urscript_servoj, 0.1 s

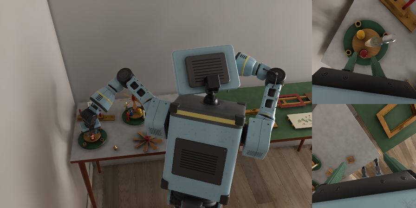R joints 137 12 -94 91 -67 91 -102, 449 1 316, 0 0 -100, 0 -100 0, 110. L joints 130 47 102 108 103 69 64, 66 710 93, 20 21 -96, 69 -72 -1, 40. Torso joints 438. Base. Camera -1053 -118 1462, 72 25 -65, 31 -95 -3
servoj([2.3885, 0.2163, -1.6364, 1.5869, -1.1647, 1.5909, -1.7805]) # right
rq_move(0) # right
servoj([2.2716, 0.8121, 1.7806, 1.8894, 1.7992, 1.2081, 1.1180]) # left
rq_move(162) # left
set_torso([0.438])
set_base([0.000, 0.000, 0.0000])

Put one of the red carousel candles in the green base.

servoj([2.3057, 0.7576, 1.6555, 1.9506, 1.7448, 1.2961, 1.1331]) # left
rq_move(176) # left
set_base([0.000, 0.000, -0.0003])
